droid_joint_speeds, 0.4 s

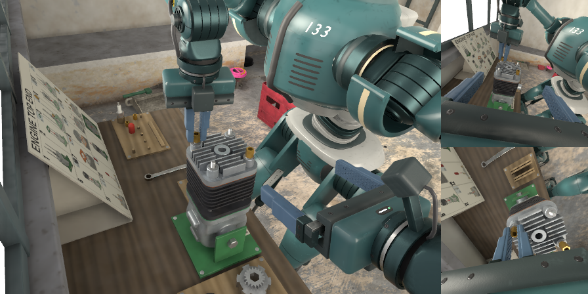R joints 115 3 -98 94 114 -84 11, 361 69 1000, 1 -3 -100, -98 22 -1, 12. L joints 133 104 -123 111 -22 84 -76, 311 305 1072, 1 -97 -26, -100 -1 0, 110. Torso joints 338. Base. Camera 563 511 1366, -39 -67 -63, -89 45 6

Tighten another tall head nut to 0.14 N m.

[0.24, -0.05, -0.24, 0.00, 0.24, 0.22, 1.95, 0.93, 0.00, 0.00, 0.00, 0.00, 0.00, 0.00, 0.00, 0.00, 0.001, 0.000, 0.000, 0.000]
